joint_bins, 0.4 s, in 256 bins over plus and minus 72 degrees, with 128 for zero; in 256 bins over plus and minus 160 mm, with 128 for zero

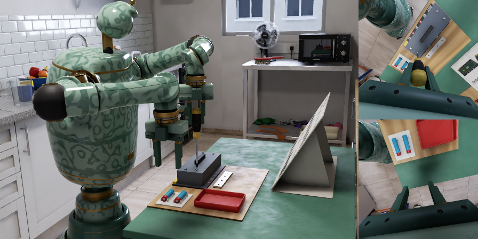R joints 117 73 -103 121 -119 109 -72, 417 -338 177, 0 1 -100, 99 -11 0, 50. L joints 120 -1 -96 85 -102 103 161, 434 -79 235, 0 -1 -100, 95 32 0, 29. Torso joints 275. Base. Camera 768 -1375 568, -28 93 -24, 96 28 -3

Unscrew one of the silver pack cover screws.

128 128 128 128 128 128 128 116 133 126 125 129 132 124 46 44 128 128 128 128
